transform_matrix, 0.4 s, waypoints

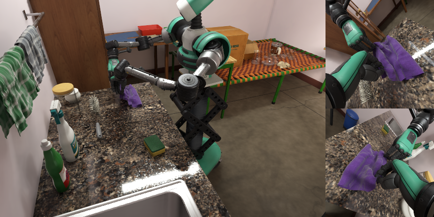R 508 -54 230, 11 0 -99, -1 100 0, 0, tips 15 50 120, 24 55 125, 4 56 125, -13 50 122, -28 52 109. L 506 81 229, 11 -1 -99, -1 100 -1, 0, tips 16 -44 122, 21 -56 126, 3 -51 124, -12 -47 122, -28 -49 109. Base. Camera 606 1126 826, -26 -78 -57, -95 32 -1
right matrix: -0.994 -0.011 0.106 0.508 -0.010 1.000 0.004 -0.054 -0.106 0.003 -0.994 0.230; gripper: 0.000; thumb: 0.015 0.050 0.120; index: 0.024 0.055 0.125; middle: 0.004 0.056 0.125; ring: -0.013 0.050 0.122; little: -0.028 0.052 0.109
left matrix: -0.994 -0.009 0.106 0.506 -0.010 1.000 -0.008 0.081 -0.105 -0.009 -0.994 0.229; gripper: 0.000; thumb: 0.016 -0.044 0.122; index: 0.021 -0.056 0.126; middle: 0.003 -0.051 0.124; ring: -0.012 -0.047 0.122; little: -0.028 -0.049 0.109
base: 0.000 0.000 0.000

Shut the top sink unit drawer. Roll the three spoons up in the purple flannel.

right matrix: -0.981 -0.011 0.195 0.468 -0.009 1.000 0.010 -0.056 -0.195 0.008 -0.981 0.241; thumb: 0.019 0.073 0.105; index: 0.019 0.035 0.116; middle: 0.005 0.046 0.120; ring: -0.013 0.051 0.122; little: -0.027 0.053 0.109
left matrix: -0.981 -0.008 0.196 0.467 -0.009 1.000 -0.003 0.083 -0.196 -0.005 -0.981 0.239; thumb: 0.020 -0.075 0.104; index: 0.019 -0.031 0.115; middle: 0.004 -0.042 0.120; little: -0.028 -0.050 0.109
